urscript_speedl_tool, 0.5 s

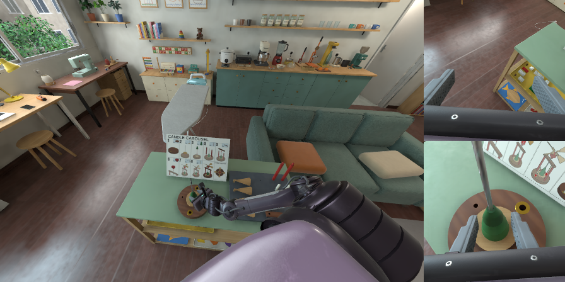R -82 761 367, -52 66 55, 72 0 69, 45. L -412 526 -155, -45 56 70, 78 -13 61, 110. Base. Head -34 43. Camera 873, 1 69 73, 100 -2 0

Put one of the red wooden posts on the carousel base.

speedl(in_tool([-0.028, 0.158, -0.134, -0.25, -0.08, 0.24]), a=5) # right
rq_move(150) # right
speedl(in_tool([0.000, 0.000, -0.001, 0.00, 0.00, 0.00]), a=5) # left
rq_move(0) # left
set_base([0.000, 0.000, 0.000])
set_head([0.00, 0.00])
